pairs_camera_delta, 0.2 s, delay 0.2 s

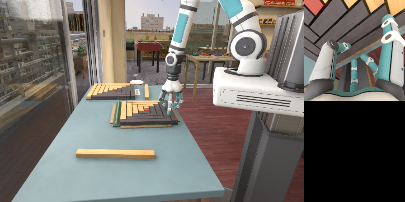R 104 27 999, -3 94 35, 99 -2 12, 38, tips 0 -29 147, 95 -30 143, 15 21 146, -16 21 146, -94 -30 142. Base. Camera 424, 3 -93 -36

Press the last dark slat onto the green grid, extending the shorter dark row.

position x=+25 y=+3 z=+6 rotation rx=+0.0 ry=+0.0 rz=-0.1 grip=+14 thumb thumb_x=+0 thumb_y=-6 thumb_z=+0 index index_x=+17 index_y=-6 index_z=-13 middle middle_x=+4 middle_y=+6 middle_z=+0 ring ring_x=-4 ring_y=+6 ring_z=+0 little little_x=-18 little_y=-6 little_z=-12 | base forward=+0 left=+0 turn_left=+0.0
